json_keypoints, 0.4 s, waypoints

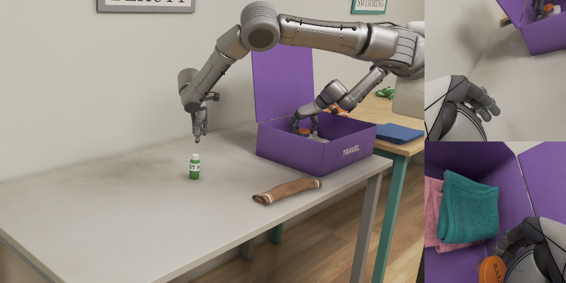R 605 -177 89, 20 -35 -92, 77 63 -7, 49, tips 13 19 134, 25 84 135, 7 85 136, -11 79 132. L 652 413 164, -5 -4 -100, -61 79 0, 66, tips 12 -10 134, 25 -92 135, 7 -92 135, -11 -93 131. Base. Camera -479 1556 667, 65 -69 -31, -71 -70 7
{"right": {"points": [581.6, -135.2, 199.0, 578.4, -198.6, 91.5, 631.7, -155.0, 86.4], "thumb": [13.4, 18.9, 134.0], "index": [24.7, 83.5, 135.2], "middle": [6.6, 84.9, 135.5], "ring": [-11.3, 79.0, 131.5]}, "left": {"points": [658.0, 417.9, 284.0, 625.7, 447.1, 164.2, 677.9, 378.8, 164.3], "thumb": [11.9, -9.8, 134.4], "index": [25.0, -91.6, 135.5], "middle": [6.7, -92.2, 135.2], "ring": [-11.3, -92.6, 131.4]}, "base": [0.0, 0.0, 0.000]}

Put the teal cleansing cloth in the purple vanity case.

{"right": {"points": [583.9, -134.6, 176.8, 589.0, -194.8, 69.6, 628.4, -157.7, 64.4], "thumb": [11.4, 35.9, 131.0], "index": [24.2, 73.4, 133.3], "middle": [7.1, 79.1, 134.5], "ring": [-11.3, 79.2, 131.5]}, "left": {"points": [663.2, 425.6, 253.5, 631.1, 455.1, 133.6, 683.6, 386.5, 133.8], "thumb": [12.0, -9.5, 134.4], "index": [24.9, -92.4, 135.5], "middle": [6.6, -92.4, 135.2], "ring": [-11.2, -92.8, 131.4]}, "base": [0.0, 0.1, 0.000]}
